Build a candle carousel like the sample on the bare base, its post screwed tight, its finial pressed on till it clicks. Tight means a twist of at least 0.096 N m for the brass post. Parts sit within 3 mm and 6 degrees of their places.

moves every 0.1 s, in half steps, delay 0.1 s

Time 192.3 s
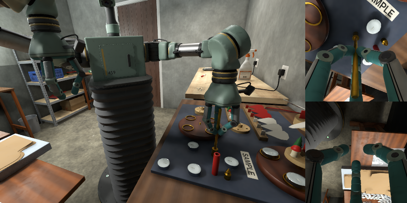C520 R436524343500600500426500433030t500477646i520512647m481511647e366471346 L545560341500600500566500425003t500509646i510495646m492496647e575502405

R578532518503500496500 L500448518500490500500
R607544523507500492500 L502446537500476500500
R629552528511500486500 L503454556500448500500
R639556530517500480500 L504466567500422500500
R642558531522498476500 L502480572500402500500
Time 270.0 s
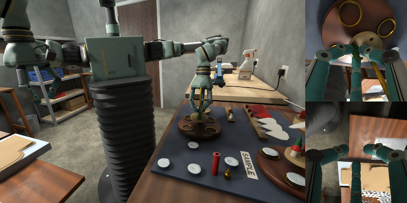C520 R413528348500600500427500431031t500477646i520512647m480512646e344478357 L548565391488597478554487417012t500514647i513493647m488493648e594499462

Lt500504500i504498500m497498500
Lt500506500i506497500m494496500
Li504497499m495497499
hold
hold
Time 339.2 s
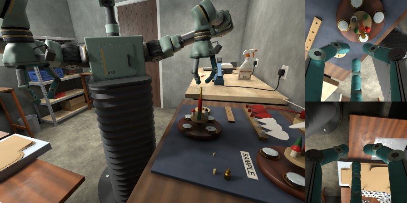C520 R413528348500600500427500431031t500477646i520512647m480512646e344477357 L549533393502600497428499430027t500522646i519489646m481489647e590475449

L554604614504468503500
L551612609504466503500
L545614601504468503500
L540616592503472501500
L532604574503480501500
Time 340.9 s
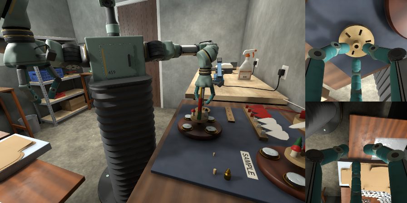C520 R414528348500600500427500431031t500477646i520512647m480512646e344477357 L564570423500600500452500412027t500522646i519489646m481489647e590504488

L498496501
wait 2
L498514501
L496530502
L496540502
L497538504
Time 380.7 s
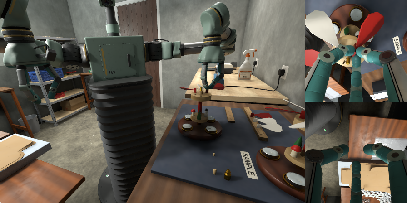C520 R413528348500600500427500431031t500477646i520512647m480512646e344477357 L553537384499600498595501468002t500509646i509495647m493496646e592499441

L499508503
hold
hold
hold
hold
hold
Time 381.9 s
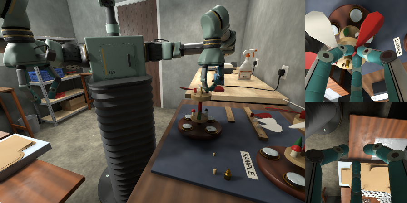C520 R413528348500600500427500431031t500477646i520512647m480512646e344477357 L553539384499600498595501468006t500510646i511494647m491496646e592500441

hold
Li501499499m499499500
Lt500501500i501500499m498499500
L499496503t500501501m498499501
L501492502t500504501i502499500m497498501
L503482501
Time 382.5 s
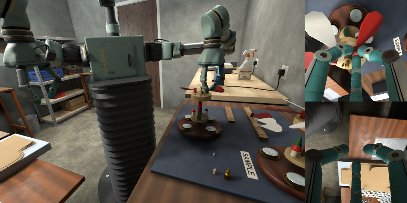C520 R413528348500600500427500431031t500477646i520512647m480512646e344477357 L553539384499600498595501468010t500513646i512493646m489494646e592500441

L510472497m498498500
L538476486500504500500m499499500
L571490472500508500500
L607512459500520500500
L628530453499534498500
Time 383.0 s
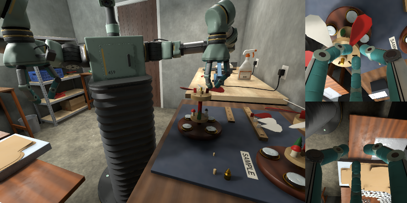C520 R413528348500600500427500431031t500477646i520512647m480512646e344477357 L559535382498600498594501466016t500516647i514492647m486492646e592498442

L640548454501546497500
L640564458500552496500
L631582467500554496500
L619598475500554496500
L600610487501548497500
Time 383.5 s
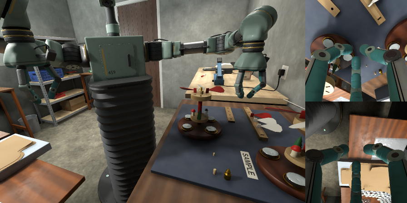C520 R414528348500600500427500431031t500477646i520512647m480512646e344477357 L586546373498600499580501440016t500516647i514492647m486492646e592499442

L581616496501538497500
L555602502499526498500
L534578506
L516544506
hold
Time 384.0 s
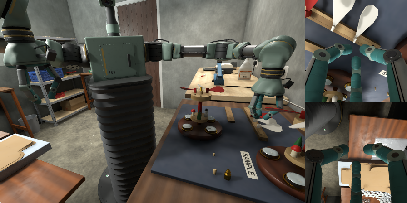C520 R414528348500600500427500431031t500477646i520512647m480512646e344477357 L602567371499600500562501422016t500516647i514492647m486492646e592507441

hold
hold
L498498501
hold
L498504501
L498516501
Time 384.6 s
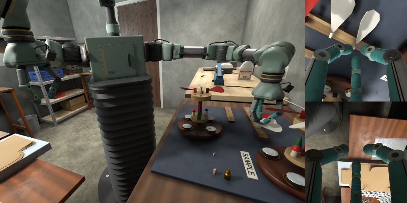C520 R413528348500600500427500431031t500477646i520512647m480512646e344477357 L603570371500600500562500421016t500516647i514492647m486492646e592508441

L498526501
L498532501
L498528501
hold
hold
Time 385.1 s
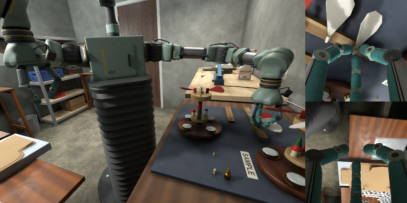C520 R414528348500600500427500431031t500477646i520512647m480512646e344477357 L603575371500600500562500421016t500516647i514492647m486492646e591510441

hold
Lt500495500i496502500m504502500
hold
Lt500495500i495502500m504502500
Lt500495500i495503500m504502500
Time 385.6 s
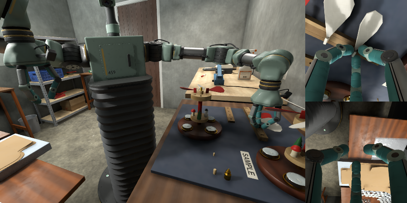C520 R413528348500600500427500431031t500477646i520512647m480512646e344477357 L603576371500600500562500421009t500512647i511493647m489494647e591511441

Lt500495500i499500500m504502500
Lt500494500m501500500
Lt500498499i496502498m503501499
Lt500496497i491506496m506504496
Lt500495496i489507494m508505495
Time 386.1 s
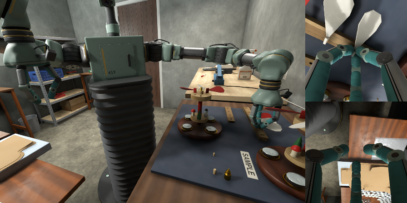C520 R413528348500600500427500431031t500477646i520512647m480512646e344477357 L603576371500600500562500421005t500508647i511493647m491495647e591511441

Lt500495497i491506495m507504496
Lm506501497
hold
hold
L498488501
L498478501
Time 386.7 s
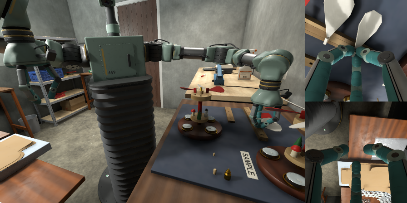C520 R414528348500600500427500431031t500477646i520512647m480512646e344477357 L603576371500600500562500421002t500508646i510494647m492497646e591511441

L498464501
L497456504
L488442503
L476432505500502500500
L450418507500510500500i492507495m506500498
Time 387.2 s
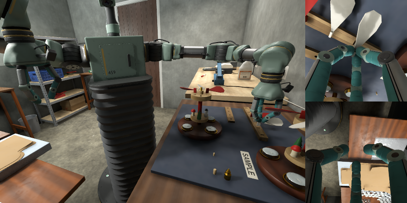C520 R414528348500600500427500431031t500477646i520512647m480512646e344477357 L603569371500600500562500421002t500508646i510494647m492497646e592508441

L425408510502518499500
L402404514499526498500
L388404517499532498500
L380408519500536500500t500494497i490507494m507500497
L377412518500538500500t500493496i489508493m508501496
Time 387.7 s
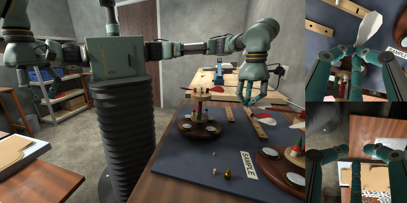C520 R413528348500600500427500431031t500477646i520512647m480512646e344477357 L586550373501600499549499413002t500508646i510495647m492497646e593500444

L375416517500538500500
L375420517500538500500
L377430518501532502500
L385444516501524502500
L410470515501514502500
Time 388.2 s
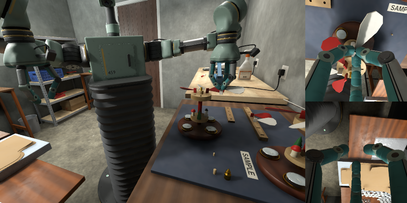C520 R413528348500600500427500431031t500477646i520512647m480512646e344477357 L560534377501600499525499403002t500508646i510495647m493496646e591493439

L438494510t500495498i490508494m506500498
L468506507t500496498i491507494m505499498
Li491507495
Lm505499498
hold
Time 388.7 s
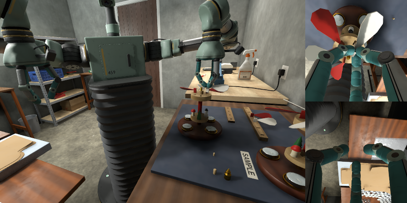C520 R413528348500600500427500431031t500477646i520512647m480512646e344477357 L550533378500600499521499402002t500508646i510495647m493496646e590491434

hold
L498508501500502500500i490508494
L498518501501504497500
L498524501
L498522501
L499520503
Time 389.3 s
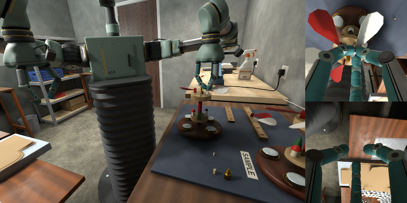C520 R413528348500600500427500431031t500477646i520512647m480512646e344477357 L550536378501600499519499402002t500508646i510495647m493496646e590493434

L499516503
L499510503
hold
hold
hold
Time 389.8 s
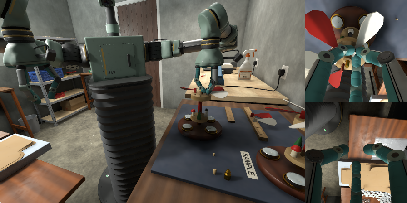C520 R413528348500600500427500431031t500477646i520512647m480512646e344477357 L550539378501600500519499402002t500508646i510495647m493496646e590495434

L501498502t500497498i492506495m503499499
Lt500499500i497502499m501500500
Lt500501500i501500500m499500500
Lt500502500i502499500m498499500
Lt500503500i503499500m497498500
Lt500503500i503499500m497497500
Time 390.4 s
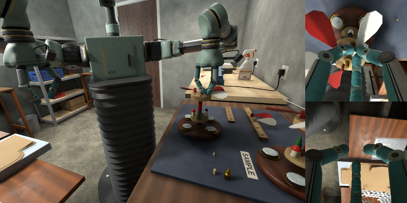C520 R413528348500600500427500431031t500477646i520512647m480512646e344477357 L550539378501600500519499402005t500509647i512494648m491496646e590495434

Lt500503500i502499500m498498500
Li500499499
L498496501t500502500i499500499m499499500
L500494500
L500490500t500503500i501499499m497498500
L503480501i501499500
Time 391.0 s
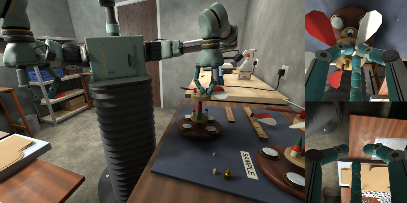C520 R413528348500600500427500431031t500477646i520512647m480512646e344477357 L550539378501600499519499402012t500514646i513493647m488493646e590494434

L507470501
L533466504
L565472506
L603492514500494500500
L630514521500488500500
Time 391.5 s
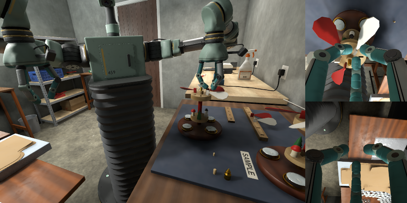C520 R413528348500600500427500431031t500477646i520512647m480512646e344477357 L555534377501600499519499402016t500516646i514492647m486492646e590492436

L646536529498476501500
L649550532498468501500
L645562536500460500500
L639572539500458500500
L632584542502458499500
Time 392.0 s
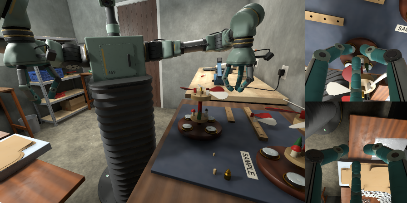C520 R414528348500600500427500431031t500477646i520512647m480512646e344477357 L583541382500600499535499406016t500516646i514492647m486492646e594495451

L623594547500458500500
L604602549500466500500
L586602549499472498500
L559588543
L538566533
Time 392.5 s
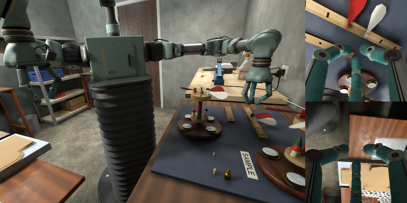C520 R414528348500600500427500431031t500477646i520512647m480512646e344477357 L608561391499600500559501419016t500516646i514492647m486492646e594503461

L516536519
hold
L499502503
hold
hold
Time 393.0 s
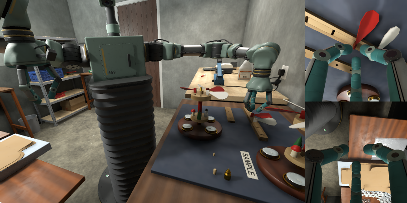C520 R414528348500600500427500431031t500477646i520512647m480512646e344477357 L613570395500600500562500421016t500516646i514492647m486492646e594505463

hold
hold
L496496502
hold
L496494502
hold
L496496502
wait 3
L498510501
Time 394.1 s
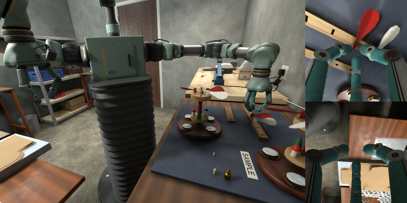C520 R414528348500600500427500431031t500477646i520512647m480512646e344477357 L613570395500600500561500421016t500516646i514492647m486492646e594505464

L500524500500498500500
L500532500
L499532503
L499520503500500500500
hold
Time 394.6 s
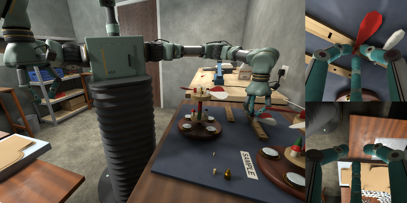C520 R414528348500600500427500431031t500477646i520512647m480512646e344477357 L613575395500600500562500422016t500516646i514492647m486492646e594507463

hold
Lt500496500i496502500m503501501
Lt500495500i495503500m503502501
Lt500495500m504502500
Lt500495500i495503500m505503500
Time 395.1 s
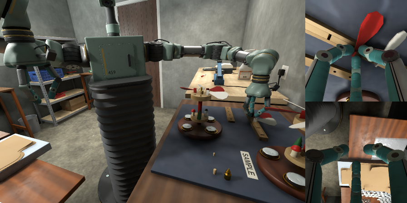C520 R414528348500600500427500431031t500477646i520512647m480512646e344477357 L613576395500600500562500421010t500512647i511494647m488493647e594507463

Lt500495500i495503500m505503500
Lt500495500i499501499m501501500
Lt500498499i496502498m503502498
Lt500496497i492505495m507504496
Lt500493496i487508493m511505494
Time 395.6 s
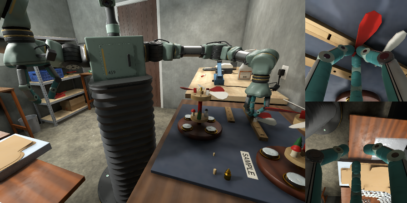C520 R414528348500600500427500431031t500477646i520512647m480512646e344477357 L613576395500600500562500421005t500509647i510494648m490495647e594507463

Li487508492
Lt500493496m509502495
Li488508493m509501496
hold
hold
L496488502
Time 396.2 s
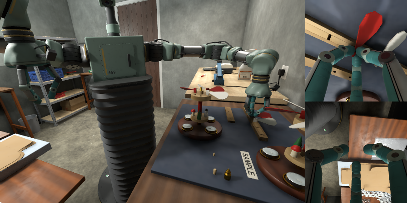C520 R414528348500600500427500431031t500477646i520512647m480512646e344477357 L613576395500600500562500421002t500508646i509495647m492497646e594507463

L496478502
L498464501
L496454500
L479446493i489509493m509500497
L456438483
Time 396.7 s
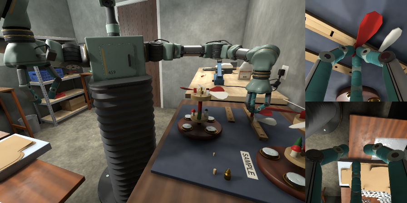C520 R414528348500600500427500431031t500477646i520512647m480512646e344477357 L613571395500600500562500421002t500508646i509495647m492497646e594506463

L429422473
L407406465
L393394459500502500500
L387390460500508500500m509499496
L387392460500536500500
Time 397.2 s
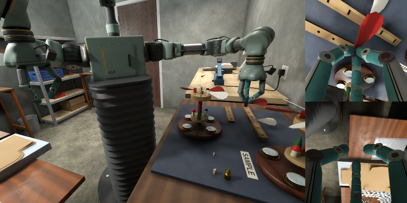C520 R414528348500600500427500431031t500477646i520512647m480512646e344477357 L597554389500600500561500421002t500508646i509495647m493497646e594502460

L390398462501566502500
L397408466500594500500i488510492m508499496
L401418470500608500500
L405428473500614500500
L403436474498616501500
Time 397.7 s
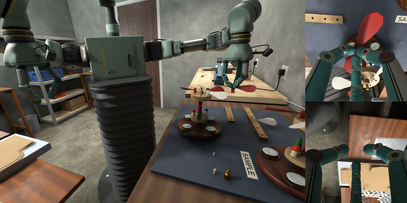C520 R413528348500600500427500431031t500477646i520512647m480512646e344477357 L575535381500600499513499401002t500508646i509495647m493497646e593494449

L397446477498618501500
L392460479498616501500t501494497m508498497
L385486487500604500500
L386514494500586500500
L405534502500556500500
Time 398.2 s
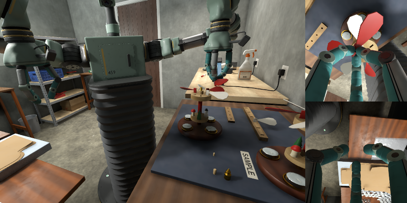C520 R413528348500600500427500431031t500477646i520512647m480512646e344477357 L553527377500600499437499422002t500508646i509495647m493497646e589485437

L436540507
L466528508499510503500
L487514506
hold
L499498503500500500500t501494497i488511492m507498498
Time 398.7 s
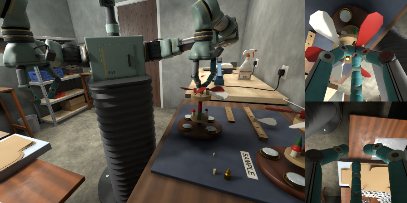C520 R413528348500600500427500431031t500477646i520512647m480512646e344477357 L543533377499600499424499435002t500508646i509495647m493497646e588488430

hold
hold
L501508502502500499500
L504518503503500496500
L504524503
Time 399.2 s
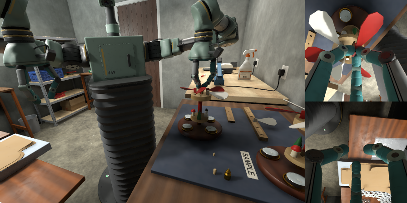C520 R413528348500600500427500431031t500477646i520512647m480512646e344477357 L543534377500600499424499435002t500508646i509495647m493497646e588488430

L501522502
L499520503502500499500
L499518503
L499512503
hold
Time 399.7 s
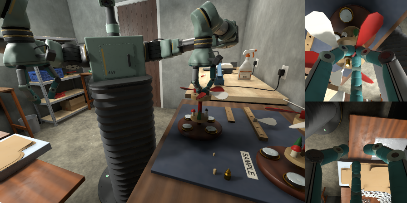C520 R413528348500600500427500431031t500477646i520512647m480512646e344477357 L543538377501600501424501436002t500508646i509495647m493497646e588490429

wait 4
L501498502
L502498504
hold
hold
hold
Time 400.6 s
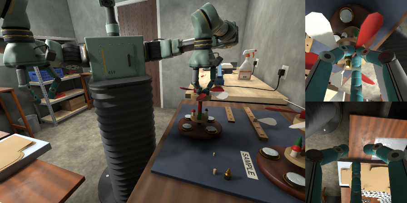C520 R413528348500600500427500431031t500477646i520512647m480512646e344477357 L543539377501600501424501436002t500508646i509495647m493497646e588491430

Lt501495497i490509493m505499498
Lt500498499i496503498m502499499
L498498501t500501500i501500500m499500500
Lt500502500i502499500m498499500
Lt500503500i503499500m497498500
Lt500503500i503499500m497497500
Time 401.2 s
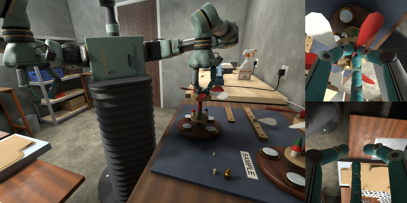C520 R413528348500600500427500431031t500477646i520512647m480512646e344477357 L543539377501600501424501436006t500510646i511494648m491497646e588491429

Li502499500
Lt500502500i501499499
Li500500499m499499500
L501494502i499500499
L500490500t500503500i501499499m498498500
L501478502
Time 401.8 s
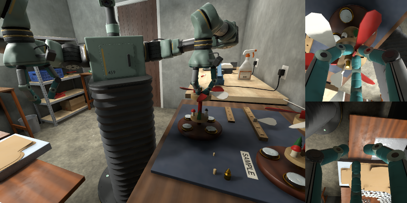C520 R413528348500600500427500431031t500477646i520512647m480512646e344477357 L543539377501600501424501436012t500513646i513493647m488494646e588491429

L505464502500498500500i501499500
L530450507498484501500
L560442513498464501500
L590462516498434501500
L605490515500408500500
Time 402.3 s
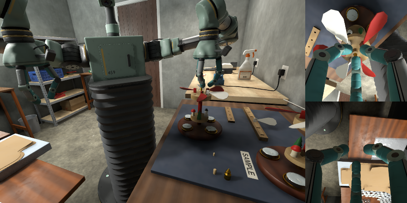C520 R413528348500600500427500431031t500477646i520512647m480512646e344477357 L549531378501600500431501427016t500516646i514492647m486492646e588487432

L610522511500390500500
L606540508499382498500
L603552505499380498500
L598560505499382498500
L600568505499384498500
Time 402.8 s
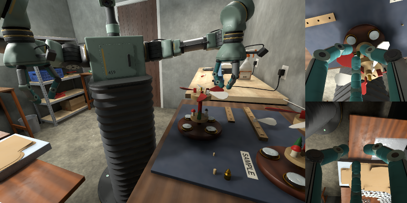C520 R414528348500600500427500431031t500477646i520512647m480512646e344477357 L571537379500600500503500400016t500516646i514492647m486492646e592492444

L604578507499390498500
L613588507499418498500
L617596512499450498500
L614602515
L604600518
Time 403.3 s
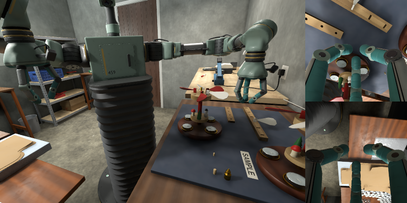C520 R414528348500600500427500431031t500477646i520512647m480512646e344477357 L594554380500600500561501420016t500516646i514492647m486492646e594501450

L580586519499498498500
L555566518
L529538513
hold
L501502502
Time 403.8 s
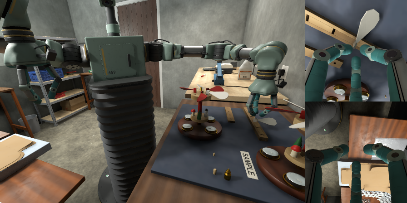C520 R414528348500600500427500431031t500477646i520512647m480512646e344477357 L608570383500600500562500422016t500516646i514492647m486492646e594507452

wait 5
L496496502
L496496500
hold
hold
L498510501
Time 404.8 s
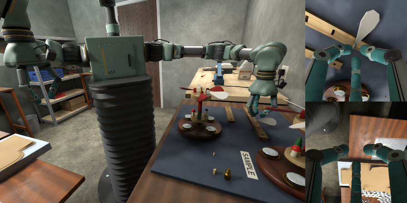C520 R414528348500600500427500431031t500477646i520512647m480512646e344477357 L608570383500600500562500422016t500516646i514492647m486492646e594507452

L498522501498500501500
L498532501
L498530501
L499520503
hold
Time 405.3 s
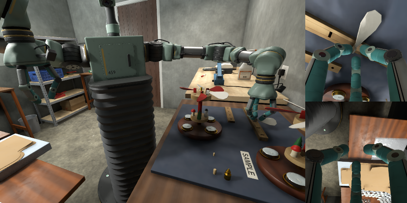C520 R414528348500600500427500431031t500477646i520512647m480512646e344477357 L608575383500600500562500422016t500516646i514492647m486492646e593509452

hold
Lt500497500i496502500m503502500
Lt500496500m504502500
Lt500496500i495502500m504502500
Lt500496500i495503500m504502500
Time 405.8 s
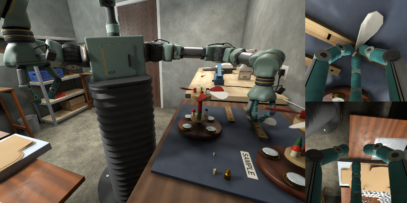C520 R414528348500600500427500431031t500477646i520512647m480512646e344477357 L608576383500600499562500422011t500514646i512493647m488493647e593510452

Lt500496500i495503500m504503500
Lt500496501i500500499m500501500
Lt500495500i500500499m500500499
Lt500498499i494503497m505502498
Lt500496497i489507495m509504496
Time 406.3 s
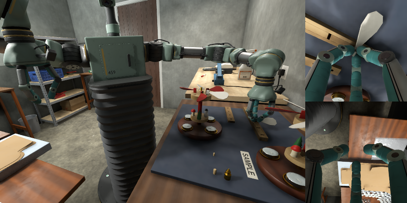C520 R413528348500600500427500431031t500477646i520512647m480512646e344477357 L608576383500600499562500422006t500509647i510494647m490495647e593510452

L496498502t500494495i486509492m512506494
Li487508493m510504495
Li488507493
Lm509501496
hold
